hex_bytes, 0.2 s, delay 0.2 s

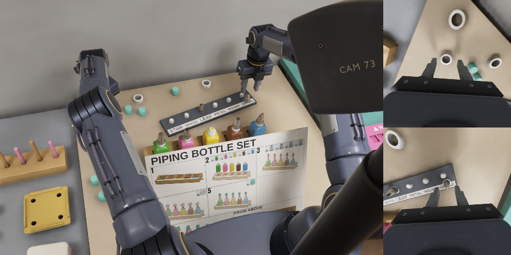R 254 878 893, 0 100 0, 96 0 28, 38. L -242 908 781, 0 100 0, 69 0 72, 52. Base. Camera 951, 4 78 63, 100 -5 0

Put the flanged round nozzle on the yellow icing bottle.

8028098C7800800800A8280080080080080080087A800800800
